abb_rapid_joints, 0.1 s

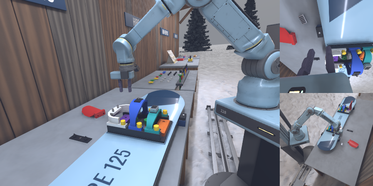R joints 5 43 -25 87 4 64 -113, 598 -201 149, 0 0 -100, -85 52 0, 32. Torso joints 568. Base. Camera 715 425 325, -25 -92 -30, -96 28 -7
MoveAbsJ [4.8,43.4,-25.5,87.0,4.0,63.7,-112.7], vmax, fine, tool0;
g_MoveTo 32.4;
Set_torso [568.4];
Set_base [0.0,0.0,0.0];

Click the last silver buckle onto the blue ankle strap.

MoveAbsJ [11.2,48.1,-23.4,79.6,2.6,66.3,-117.8], vmax, fine, tool0;
